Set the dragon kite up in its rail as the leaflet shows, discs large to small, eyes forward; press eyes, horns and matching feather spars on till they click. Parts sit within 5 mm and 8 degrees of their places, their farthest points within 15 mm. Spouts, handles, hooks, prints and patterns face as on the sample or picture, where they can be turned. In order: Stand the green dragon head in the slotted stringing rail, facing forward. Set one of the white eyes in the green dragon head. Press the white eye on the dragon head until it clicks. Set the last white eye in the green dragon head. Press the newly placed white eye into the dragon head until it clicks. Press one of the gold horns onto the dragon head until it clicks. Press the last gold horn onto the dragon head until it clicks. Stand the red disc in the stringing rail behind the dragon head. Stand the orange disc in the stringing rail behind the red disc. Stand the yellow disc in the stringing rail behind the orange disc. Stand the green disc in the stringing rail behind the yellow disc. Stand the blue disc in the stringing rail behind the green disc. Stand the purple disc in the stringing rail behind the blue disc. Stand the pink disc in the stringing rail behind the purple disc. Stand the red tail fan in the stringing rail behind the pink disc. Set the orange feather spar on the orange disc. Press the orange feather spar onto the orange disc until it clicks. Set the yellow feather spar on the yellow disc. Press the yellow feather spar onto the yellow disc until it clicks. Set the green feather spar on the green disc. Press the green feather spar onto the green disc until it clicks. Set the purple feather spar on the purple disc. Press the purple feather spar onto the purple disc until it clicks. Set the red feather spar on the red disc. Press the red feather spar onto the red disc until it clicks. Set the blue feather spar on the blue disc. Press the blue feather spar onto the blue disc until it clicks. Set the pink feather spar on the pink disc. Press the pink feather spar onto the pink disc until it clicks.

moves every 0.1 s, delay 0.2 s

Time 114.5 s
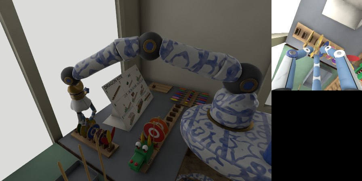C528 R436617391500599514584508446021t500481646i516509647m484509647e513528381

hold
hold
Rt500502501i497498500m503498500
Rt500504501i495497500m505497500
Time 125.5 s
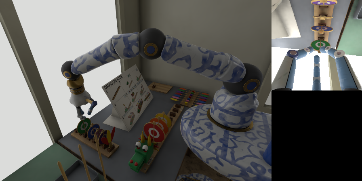C528 R432611396495598518412504453022t500481647i516510647m484509647e512526371

hold
hold
hold
hold
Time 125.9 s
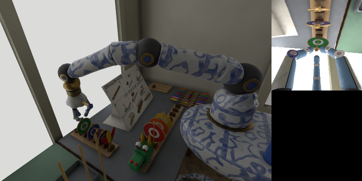C528 R429613396493598518411503454022t500481647i516510647m484509647e511531371

R499505502
R499512503499500500500
R499517502
R500517501
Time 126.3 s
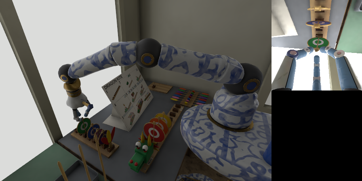C528 R429614396493598518411502454022t500481647i516510647m484509647e511531371

R500514500
R501512500
R500506500
hold
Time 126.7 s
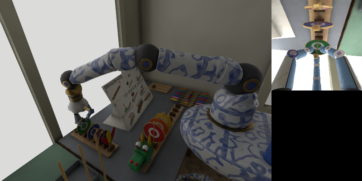C528 R428621397493598517411502454022t500481647i516510647m484509647e510535372

R500500500
Rt500503500i497498500m503499500
Rt500505500i495497500m505497500
Rt500505500
Rt500505500i495497500m505497500
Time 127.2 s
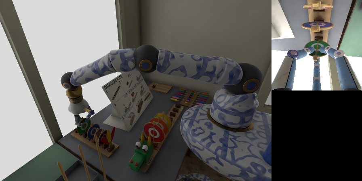C528 R428622397493598517411502454019t500482647i515509647m485509647e509536372

Rt500505500i495497500m505497500
Rt500505500i495497500m505497500
Rt500506499i494497499m501500499
Rt500506500i494497499
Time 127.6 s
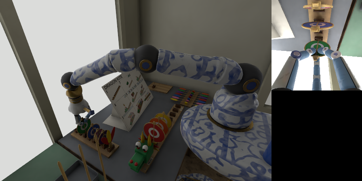C528 R428622397493598517411502454007t500489647i510506648m489506648e509536372

Rt500502499i497499498m505497498
Rt500503498i494497496m511493495
Rt500506495i490494493m514492493
Rt500509495i488494492m514492492
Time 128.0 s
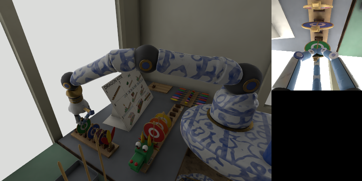C528 R428622397493598517411502454004t500492647i507504647m489507648e509536372

Ri488495493
hold
Rt500507496
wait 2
R500492500
R501484500
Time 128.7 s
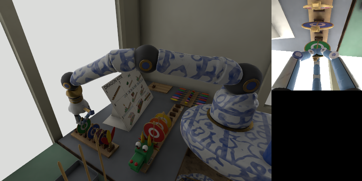C528 R428622397493598517411502454001t500492646i506502646m490506647e509536372

R501481500500501500500
R501482500
R501483500500503500500t500508496m513491492
R503482500499504500500
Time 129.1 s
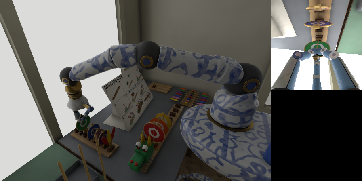C528 R429616397493598517411502455001t500492646i506502646m490506647e510533372

R506481500499506500500
R510479501499508500500
R515478502498509500500
R520477502498510500500
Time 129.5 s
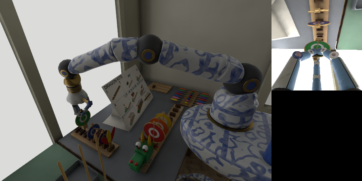C528 R430608397494598517408501461001t500492646i506502646m490505647e512528372

R529476504498513500500
R538476506498515500500
R546479508497517500500
R551483510497519500500
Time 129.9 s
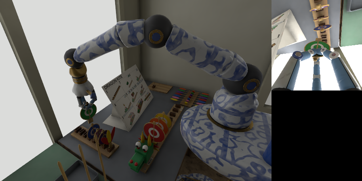C528 R440598398496599515403500477001t500492646i506502646m490505647e517515371

R554486511497520499500
R555489511497519498500
R554493512498519498500
R555495512498519499500
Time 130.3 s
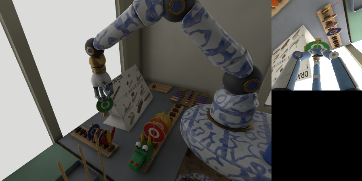C528 R462591402499599511400499505001t500492646i506502646m490505647e531496370

R555497512498519499500
R556498513498520498500e527481499
R555499512498520497500
R555500511499519497500
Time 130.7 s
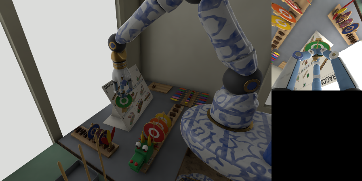C528 R486590407503600508405500532001t500492646i506502646m490505647e545485371

R556502511499519498500
R555504510499519498500
R555507508499519497500m512492493
R552510506499518497500
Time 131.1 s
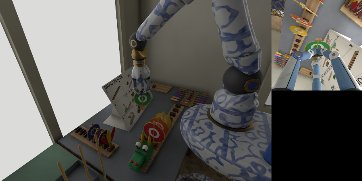C528 R510590411507600505418503558001t500492646i506502646m490505647e557478371

R543513503500516497500
R533514502500513498500
R523514501500509498500
R516513500500507499500
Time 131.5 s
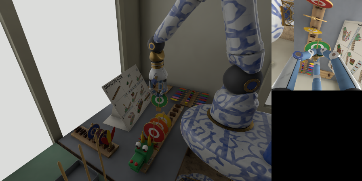C528 R530595413510599502435505576001t500492646i506502646m490505647e566475372

R510511499500506499500
R508511499500505499500
R507513499500505499500
R506515499500505499500
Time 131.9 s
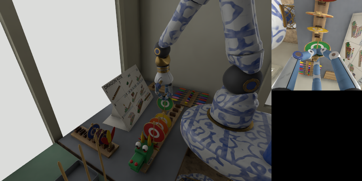C528 R537600413512599500444506583001t500492646i506502646m490505647e565475373

R505518499500506499500
R504520499500507499500
R503520500500505500500
R502518500500503500500
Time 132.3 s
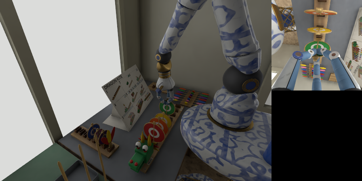C528 R539607412514599499451507587001t500492646i506502646m490505647e559477375

R501511500
hold
hold
hold
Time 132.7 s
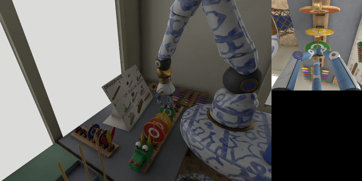C528 R540614412514599499455508589001t500492646i506502646m490505647e552481378

R499500500502500499500
R499501501504500498500
R499502500504500498500
R499503500504501498500
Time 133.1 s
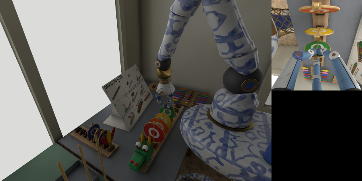C528 R540614412515599501455506589001t500492646i506502646m490505647e552481377

R499507500
R499510500
R500512501
R501511500
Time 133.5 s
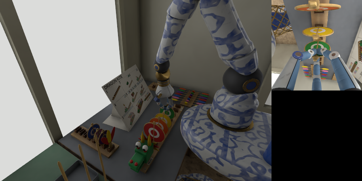C528 R539616413517598505456503590001t500492646i506502646m490505647e549483375

R500510500
R500509500
R500506500
hold
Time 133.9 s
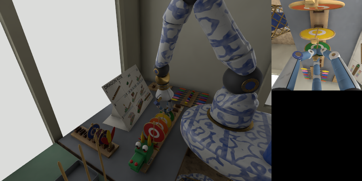C528 R539621413517598505456503590001t500492646i506502646m490505647e545485377

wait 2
Rt500506497i492496495m510493495
Rt500502499i497499498m503498498
Rt500499500i501500500m499500500
Rt500499500i501501500m499501500
Rt500498500i502501500m499501500
Rt500498500i502501500m499501500
Rt500494500i505504500m496502499
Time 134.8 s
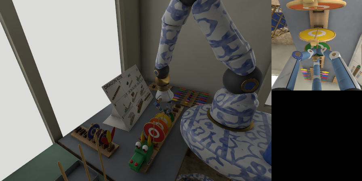C528 R540622413517598505456503590005t500490646i508503646m488507648e544486378

Rt500491500i508505500m494503499
Rt500493500i507505500m496503499
hold
R500498500
R500490500
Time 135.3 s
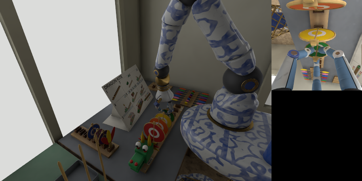C528 R540622413517598505456503590019t500482646i514507646m484509647e544486378

R500481500t500501500i499500500m501499499
R500479500t500501500i499500500m501499500
R498481500t500500501
R491483500500501500500t500499500e508495488
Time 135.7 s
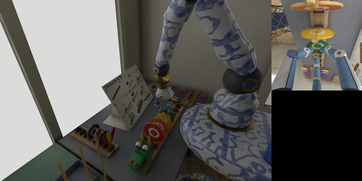C528 R539618413517598505456503590022t500481646i516509646m483510647e547484376

R481484500501502500500e503498488
R467486497501505501500e496501490
R455489494500507503500e490505491
R449493490500508503500
